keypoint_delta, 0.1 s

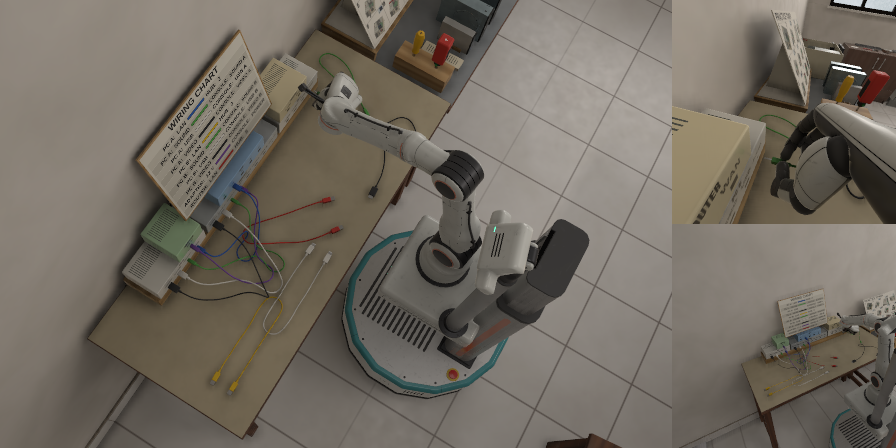R 65 1912 1088, -36 90 26, 59 0 81, 0, tips 25 53 154, 26 78 157, 9 64 88, -15 61 79, -31 60 72. Base. Camera 1973, 5 94 33, 100 -6 0

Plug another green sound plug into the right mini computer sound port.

R494500503497500497502500505t501505498i501494497m500500501r500500500l501500500 B500500500
